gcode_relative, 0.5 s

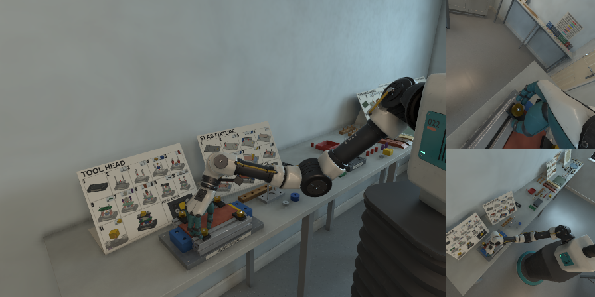R 565 -290 92, 0 0 -100, 70 72 0, 39, tips 11 18 124, 24 73 126, 6 73 126, -10 40 66, -22 39 59. Base. Camera 570 498 664, -10 -93 -35, -99 12 -4

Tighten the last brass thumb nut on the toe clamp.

G91 G1 X-1.5 Y1.7 Z0.4 A0.0 B0.0 C0.0 S36.1
M100 (thumb) 1.0 0.2 -0.1
M100 (base) -0.1 0.5 0.0
